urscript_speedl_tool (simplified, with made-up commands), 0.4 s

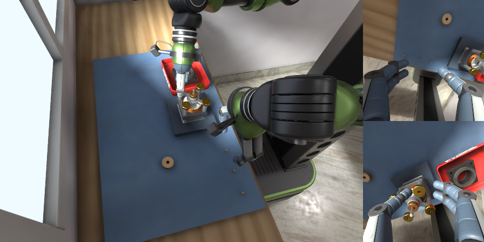R 22 510 451, 0 100 0, 8 0 100, 42, tips 0 -31 145, 12 28 146, -12 27 146. L 135 452 235, 0 100 0, -41 0 91, 59, tips 0 38 145, 12 -38 147, -12 -38 147. Base. Camera 637, 4 84 54, 100 -4 0

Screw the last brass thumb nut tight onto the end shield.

right: speedl(in_tool([0.039, 0.066, -0.003, 0.00, 0.00, 0.00]), a=5)
right: rq_move(133)
right: set_thumb([0.000, 0.004, 0.002])
right: set_index([0.000, 0.004, -0.001])
right: set_middle([0.000, 0.007, 0.000])
left: speedl(in_tool([0.000, 0.001, 0.000, 0.00, 0.00, 0.00]), a=5)
left: rq_move(134)
left: set_thumb([0.000, 0.000, 0.000])
left: set_index([0.000, 0.000, 0.000])
left: set_middle([0.000, 0.000, 0.000])
set_base([0.000, 0.000, 0.000])
